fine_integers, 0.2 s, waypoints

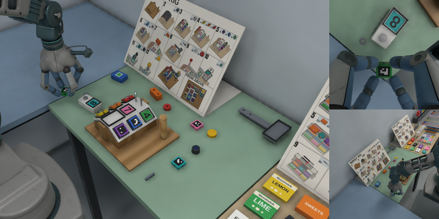R 349 319 69, 1 0 -100, -100 -1 -1, 36, tips 0 -27 156, 27 0 157, 0 28 157, -28 0 156. Base. Camera 16 -527 747, 49 55 -67, 74 -67 -1
34915,31912,6910,-22264,22042,-100,3584,0,-2700,15622,2705,0,15673,0,2784,15665,-2792,0,15647,0,0,0

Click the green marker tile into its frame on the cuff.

35384,30579,12272,-21293,23046,-110,2099,0,-1518,15161,694,0,14727,0,752,14704,-794,0,14775,1,-1,-3
